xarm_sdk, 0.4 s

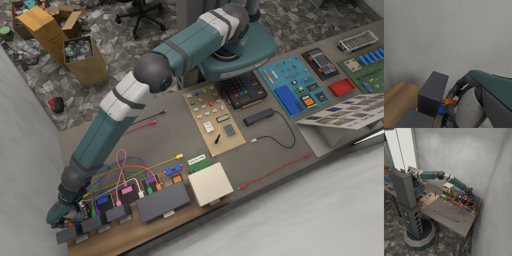R 416 -724 938, 44 -3 -90, -13 -99 -3, 0, tips 13 39 103, 19 57 108, 7 46 62. Base. Camera 519 -356 1690, -33 18 -93, 40 92 3
arm.set_servo_cartesian([415.8, -723.7, 938.0, -178.3, -26.3, -8.3])
arm.set_gripper_position(0)
arm.move_thumb(12.6, 38.8, 102.9)
arm.move_index(18.8, 56.9, 108.4)
arm.move_middle(6.6, 45.7, 62.3)
base.move(0.0, 0.0, 0.0)

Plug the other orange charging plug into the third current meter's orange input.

arm.set_servo_cartesian([413.1, -725.2, 936.2, -176.7, -23.4, -7.1])
arm.move_thumb(19.2, 51.1, 97.5)
arm.move_index(22.3, 40.2, 96.9)
arm.move_middle(6.6, 45.7, 62.4)
